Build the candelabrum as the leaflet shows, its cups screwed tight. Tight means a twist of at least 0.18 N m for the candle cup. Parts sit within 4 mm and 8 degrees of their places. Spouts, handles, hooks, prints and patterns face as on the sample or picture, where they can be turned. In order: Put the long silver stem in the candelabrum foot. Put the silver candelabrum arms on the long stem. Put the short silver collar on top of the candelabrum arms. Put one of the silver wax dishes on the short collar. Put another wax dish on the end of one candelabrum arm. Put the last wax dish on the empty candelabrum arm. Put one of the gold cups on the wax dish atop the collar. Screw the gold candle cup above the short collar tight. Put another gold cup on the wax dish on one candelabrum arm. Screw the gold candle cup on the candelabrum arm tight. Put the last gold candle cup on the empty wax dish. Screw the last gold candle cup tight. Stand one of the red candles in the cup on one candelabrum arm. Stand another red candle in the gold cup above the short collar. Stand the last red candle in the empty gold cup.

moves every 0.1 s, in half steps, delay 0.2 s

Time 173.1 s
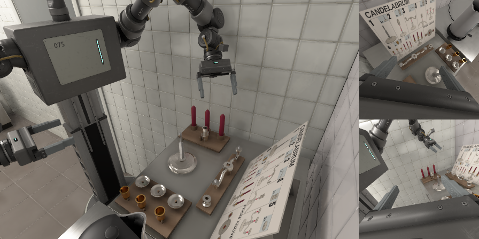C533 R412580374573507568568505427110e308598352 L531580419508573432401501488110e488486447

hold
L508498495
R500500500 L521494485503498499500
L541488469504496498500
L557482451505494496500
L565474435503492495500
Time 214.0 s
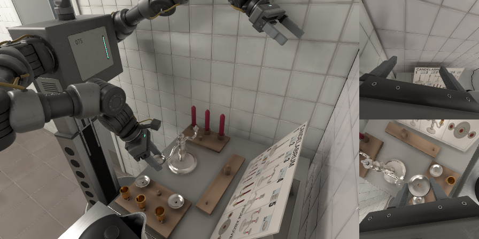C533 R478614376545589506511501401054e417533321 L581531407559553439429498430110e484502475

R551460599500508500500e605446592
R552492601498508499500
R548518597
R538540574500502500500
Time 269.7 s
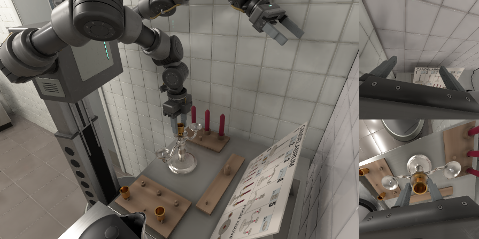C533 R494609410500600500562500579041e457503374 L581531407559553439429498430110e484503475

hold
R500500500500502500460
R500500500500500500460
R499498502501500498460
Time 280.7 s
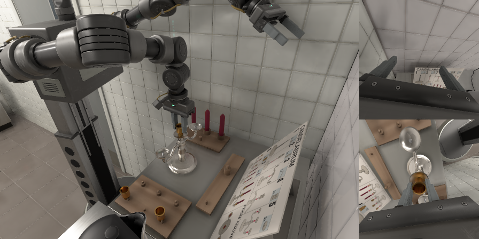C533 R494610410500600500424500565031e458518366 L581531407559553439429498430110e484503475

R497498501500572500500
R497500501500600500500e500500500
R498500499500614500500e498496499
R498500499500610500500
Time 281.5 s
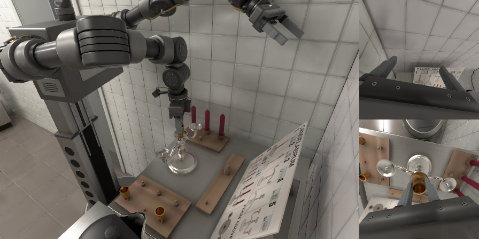C533 R494610410500600500520500598031e458519366 L581531407559553439429498430110e484503475

R498498499500500500510
hold
hold
hold
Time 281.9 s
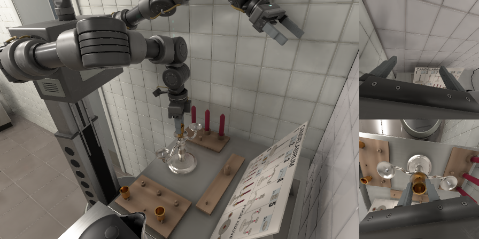C533 R494610410500600500522500597040e458519366 L581531407559553439429498430110e484503475

R500500500500492500500
R500500500500454500500
R500500500500410500500e498480506
R499500502500386500500
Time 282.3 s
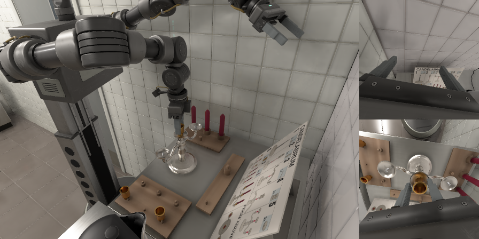C533 R494610410500600500517500598041e458519366 L581531407559553439429498430110e484503475

R499500502500382500500e498472511
R499500502500382500500
R500498500500382500500
R500500500500382500500e499476513
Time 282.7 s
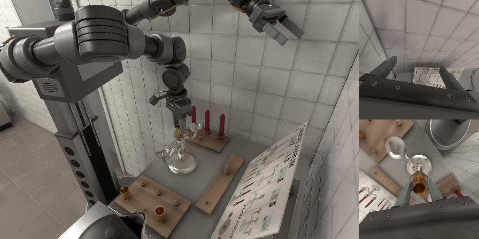C533 R494610410500600500443500582041e458515367 L581531407559553439429498430110e484503475

R500500500500380500500
R500498500500382500500
R500498500500382500500e498474515
R500500500500382500500
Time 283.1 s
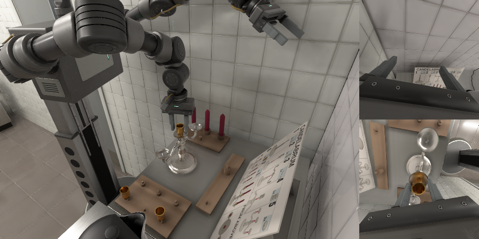C533 R494610410500600500401500512041e458510370 L581531407559553439429498430110e484503475

R500500500500382500500
R500500500500382500500e500492504
R500500500500382500500
R500500500500382500500e499502494
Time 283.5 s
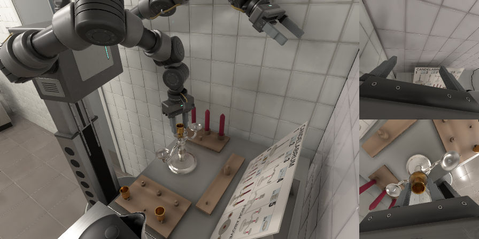C533 R494610410500600500418500442041e457506373 L581531407559553439429498430110e484503475

R500498500500382500500
R500500500500382500500e500506493
R499500502500382500500
R497500501500382500500e499504494
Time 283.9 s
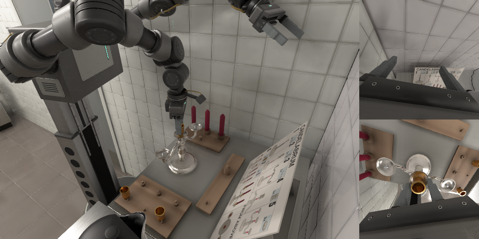C533 R494610410500600500498500400041e457505373 L581531407559553439429498430110e484503475

R500498500500380500500
R500500500500382500500e499502497
R500500500500382500500
R500500500500382500500e499502497
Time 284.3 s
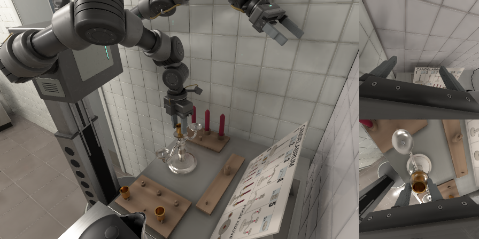C533 R494610410500600500573500432041e457505373 L581531407559553439429498430110e484503475

R500498500500382500500
R500500500500382500500e500504496
R500500500500382500500
R499500502500382500500e500494504
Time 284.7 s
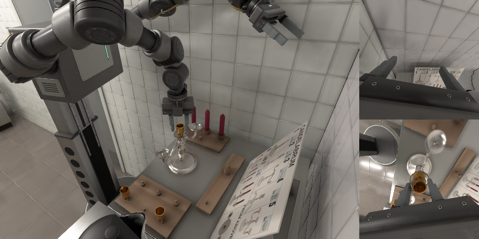C533 R494610410500600500600500508041e457505373 L581531407559553439429498430110e484503475

R499498502500388500500
R498500499500428500500
R498500499500470500500
hold
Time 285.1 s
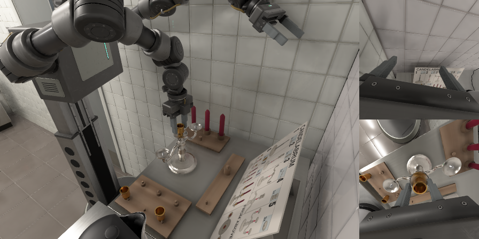C533 R494610410500600500564500577041e457504374 L581531407559553439429498430110e484503475

hold
R500500500
R500500500500502500460
R500500500500502500460
R500500500500500500460
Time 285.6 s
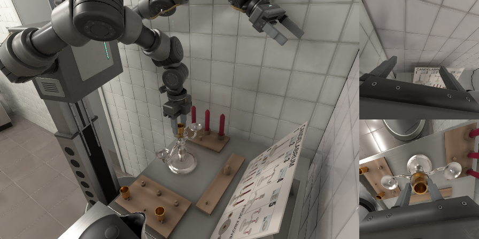C533 R494610410500600500559500580041e457503374 L581531407559553439429498430110e484503475

hold
hold
R500500500499500502464
R497498498
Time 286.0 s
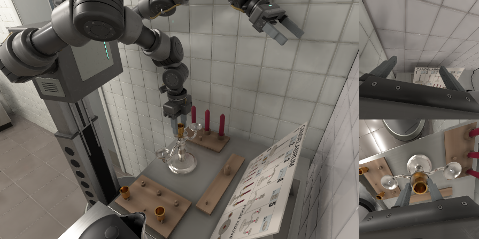C533 R494610410500600500560500580041e457503374 L581531407559553439429498430110e484503475

hold
R497500498499526502500
R497500498499572502500
R497500498499608502500
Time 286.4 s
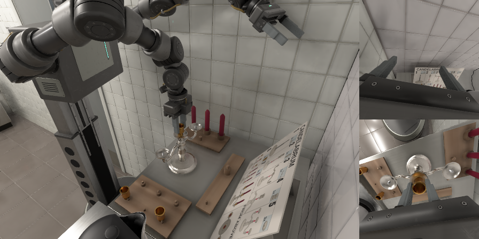C533 R494610410500600501559499580031e457503375 L581531407559553439429498430110e484503475

R497500498499620502500
R497500498500622500500
R497500498502622501500e501520487
R497500498502624501500
